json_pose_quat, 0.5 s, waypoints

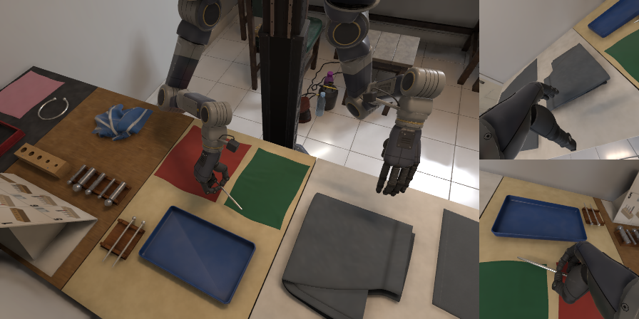R 469 -43 47, 0 33 -94, 82 -54 -19, 0, tips 18 37 106, 19 52 108, 7 45 66, -10 42 59, -21 41 53. L 339 389 128, 0 0 -100, -100 0 0, 96, tips 15 12 123, 21 -106 124, 4 -106 125, -13 -107 122, -28 -104 102. Base. Camera 846 222 800, -53 -26 -81, -33 94 -9
{"right": {"position": [0.469, -0.043, 0.047], "rotation": [0.150, -0.873, -0.458, -0.079], "gripper": 0.000, "thumb": [0.018, 0.037, 0.106], "index": [0.019, 0.052, 0.108], "middle": [0.007, 0.045, 0.066], "ring": [-0.010, 0.042, 0.059], "little": [-0.021, 0.041, 0.053]}, "left": {"position": [0.339, 0.389, 0.128], "rotation": [0.001, 0.707, -0.707, 0.000], "gripper": 0.096, "thumb": [0.015, 0.012, 0.123], "index": [0.021, -0.106, 0.124], "middle": [0.004, -0.106, 0.125], "ring": [-0.013, -0.107, 0.122], "little": [-0.028, -0.104, 0.102]}, "base": [0.000, 0.000, 0.000]}

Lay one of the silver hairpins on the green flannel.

{"right": {"position": [0.405, 0.043, 0.040], "rotation": [0.172, -0.779, -0.601, -0.049], "thumb": [0.018, 0.039, 0.105], "index": [0.020, 0.049, 0.106], "ring": [-0.010, 0.042, 0.058], "little": [-0.021, 0.041, 0.052]}}
